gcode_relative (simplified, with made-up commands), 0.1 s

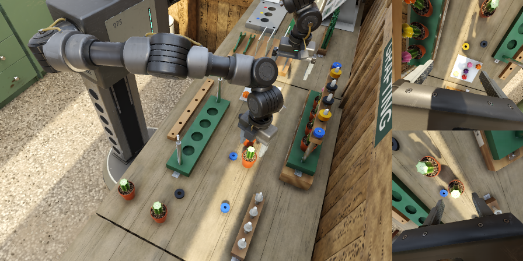R 645 -18 120, -1 0 -100, 99 -13 0, 66. L 608 264 225, 0 -1 -100, -94 -33 0, 110. Camera 818 -540 847, -38 49 -78, 79 61 0

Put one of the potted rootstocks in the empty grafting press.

T1 G91 G1 X1.2 Y2.2 Z-1.2
T2 G91 G1 X2.3 Y9.8 Z-5.9 A0.2 B-0.3 C-0.9 S110.0
